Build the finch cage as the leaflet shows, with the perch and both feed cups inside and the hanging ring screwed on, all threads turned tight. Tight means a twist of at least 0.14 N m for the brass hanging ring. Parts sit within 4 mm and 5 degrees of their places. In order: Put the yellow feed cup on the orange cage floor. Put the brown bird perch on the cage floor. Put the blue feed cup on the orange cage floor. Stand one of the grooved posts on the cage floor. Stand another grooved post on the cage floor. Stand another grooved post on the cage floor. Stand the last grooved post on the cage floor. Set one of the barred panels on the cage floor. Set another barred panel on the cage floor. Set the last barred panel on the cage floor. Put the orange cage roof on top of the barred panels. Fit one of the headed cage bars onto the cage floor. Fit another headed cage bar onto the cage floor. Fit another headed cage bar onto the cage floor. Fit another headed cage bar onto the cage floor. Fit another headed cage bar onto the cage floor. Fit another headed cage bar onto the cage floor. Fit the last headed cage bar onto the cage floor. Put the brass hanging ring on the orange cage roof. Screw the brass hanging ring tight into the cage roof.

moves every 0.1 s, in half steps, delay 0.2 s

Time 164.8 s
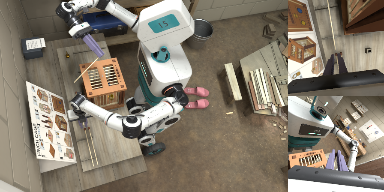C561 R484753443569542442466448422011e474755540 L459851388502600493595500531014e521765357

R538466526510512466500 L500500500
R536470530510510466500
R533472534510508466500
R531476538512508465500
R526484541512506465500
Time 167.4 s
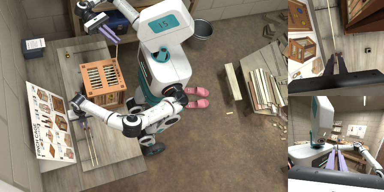C561 R501749460574507434433501425011e486768567 L459851388502600493595500531014e521764357

R501562502
R501578502
R500588500
R500588500
R500580500
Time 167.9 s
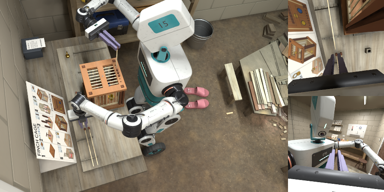C561 R502762460574507433433501426011e487772570 L459851388502600493595500531014e521764357

R500572500
R500568500
R500564500
R500556500e499506498
R500548500e496504498
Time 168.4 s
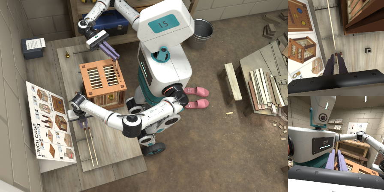C561 R502783460574507434433501425011e487779571 L459851388502600493595500531014e521764357

R500538500
R500534500
R500528500
R500518500
R500508500
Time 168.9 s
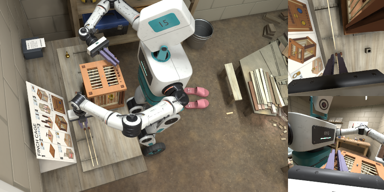C561 R502796460574507433433501426011e487782571 L459851388502600493595500531014e521763357

R500502500
hold
hold
R500508500e500514500 L500514500e500514500
R500516500 L500528500
R498516501 L500532500
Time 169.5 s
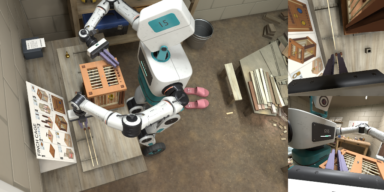C561 R502799460574507433433501426011e487782571 L459851388502600493595500531014e521763357

R500514500 L498528501
L500526500
L500522500
L500518500
L500514500
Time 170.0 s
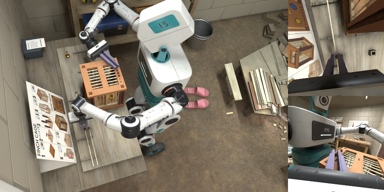C561 R502802460574507433433501426011e486785571 L459858388502600494595500531014e520768358

L500508500
hold
hold
hold
hold
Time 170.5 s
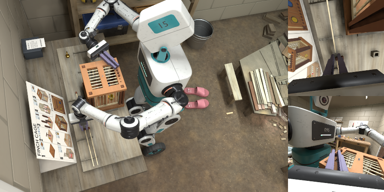C561 R502802460574507434433501426011e486785571 L459862388502600493595500531014e519769358

R500502500500500500510 L500500500500500500485
R500502500500500500509
hold
hold
hold
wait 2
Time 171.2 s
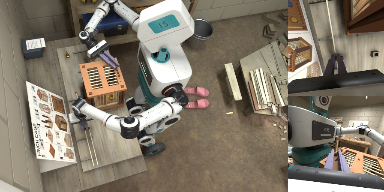C561 R502802460574507433433501426020e486785571 L459862388502600493595500531011e519769358

hold
hold
R489484509 L500480500
R477470516498498504500 L501460502503500501500
R468472512493498516500 L510444510510500501500
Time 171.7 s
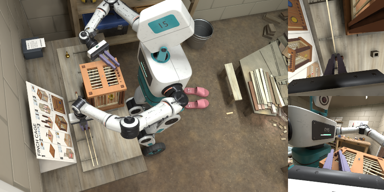C561 R502802460574507433433501426020e486785571 L459862388502600493595500531010e519769358

R463480503488496528500 L521436520518502503500
R459486494485494534500 L531424530528502505500
R459488489485494534500 L542412536533504504500
R457490486484494532500 L544406537535504505500
R456490484484494532500 L543406535535504505500
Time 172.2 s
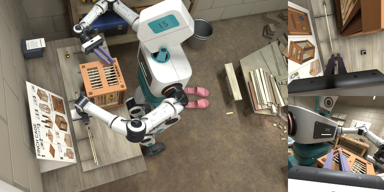C561 R493796462574516435437483424020e484782568 L463846393499600507595499530010e527763350

R458492483487492533500 L541404532535504505500
R458492480487492533500 L541402532535506505500
R457492478487492533500e480478465 L540402530535506505500
R457492478487490533500 L538400529535506508500e550500475
R459492477487488533500 L538398529535506508500e548498479
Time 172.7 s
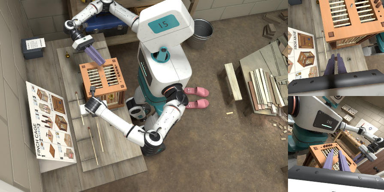C561 R481794458572530437453455424020e478779560 L475819402494592539597496525010e544761338

R460494475487488533500 L536396530536506507500
R459496473489488532500 L533398529536506507500
R458496471489488532500 L532396532536506507500
R460496470489486532500 L534396536536506507500
R460500470490484531500 L532398539536506507500
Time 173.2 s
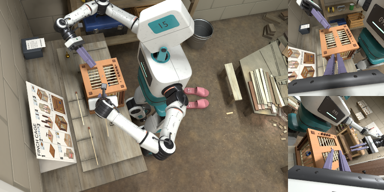C561 R469792451567545441479434427020e472774548 L485790410491574567598496519010e556762332

R460502470490484531500 L532400544536506507500
R460504467490482531500 L531402549536506507500
R462508466492482530500 L533406557536506507500
R462512466492482530500 L533412564536506507500e503502498
R465518467492480530500 L533420573537506508500e503502498
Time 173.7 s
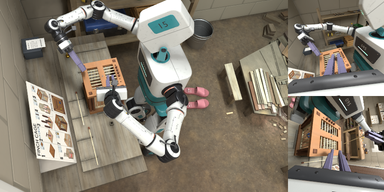C561 R458792443560558446512426434020e468770532 L495762421491547588599497512010e561763331

R466524469494478529500 L533430578537506508500e495508499
R469532474495478528500 L530456573535504505500
R474540478495476528500 L524482562530502504500
R478548485495476528500 L515508538517502502500
R482550492497474527500 L505526513
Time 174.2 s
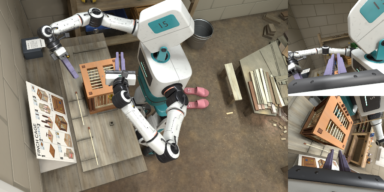C561 R448797435553571453544430444020e466768515 L504742441494515599600500507010e560765330

R484552500499474526500 L500522500
R487554505501472525500
R490554510500472523500
R491554512499472522500
R490554515500470521500
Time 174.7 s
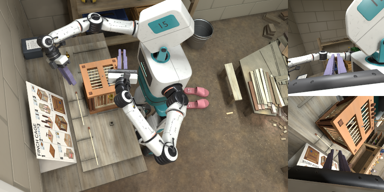C561 R443811433544582464573444461020e466770509 L506745445494507600600501506010e559769329

R492554518502468520500
R492552518502468520500
R491550521504468519500
R492550523506468518500
R494550522505468516500
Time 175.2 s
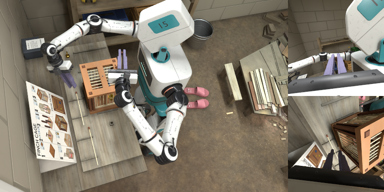C561 R441826437536590477591460485020e466773510 L506745445494507600600501506010e559769329

R495550524505468513500
R493548525505466513500e499502498
R492548523507466512500e502504499
R495544519507468512500
R496542514505476509500
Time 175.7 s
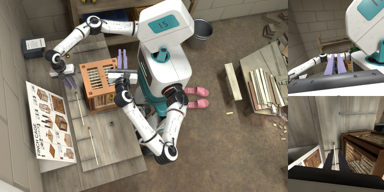C561 R439840444528596491595474514020e465776510 L506745445494507600600501506010e559769329

R498536508503486505500
R499520503
hold
R500500500
hold
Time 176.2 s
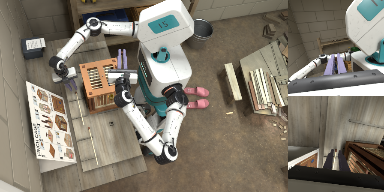C561 R438850447522598500593479531020e465779510 L506745445494507600600501506010e559769329

hold
L500504500501500502500
L500510500
L499512498
L499512498
L500510500
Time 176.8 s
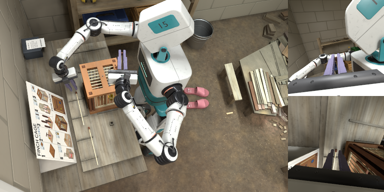C561 R438850447522598500593479531020e465779510 L506747445494507600600501506010e560770329

L500510500
hold
hold
hold
L501518502
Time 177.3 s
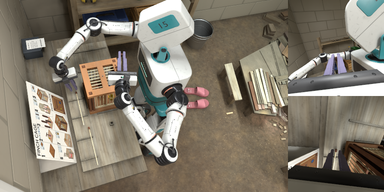C561 R438850447522598500593479531020e465779510 L506749445494507600600501506010e560771329

L501540502
L499562498
L499578498
L500586500
L500586500
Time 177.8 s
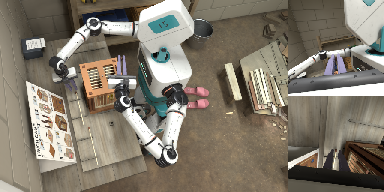C561 R438850447522598500593479531020e465779510 L506759445494506600600501506010e561775328

L500580500
L501574502
L500568500
L500562500
L500556500
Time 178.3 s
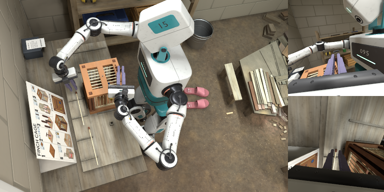C561 R438850447522598500593479531020e465779510 L506782445494506600600501506010e563785327

L500548500
L500540500
L499534498
L499526498
L500518500
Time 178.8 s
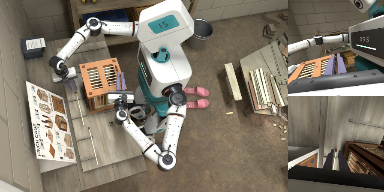C561 R438850447522598500593479531020e465779510 L506795445494507600600501506010e564792327

hold
L500502500
hold
hold
R503514501 L500508500
R507526500 L500516500
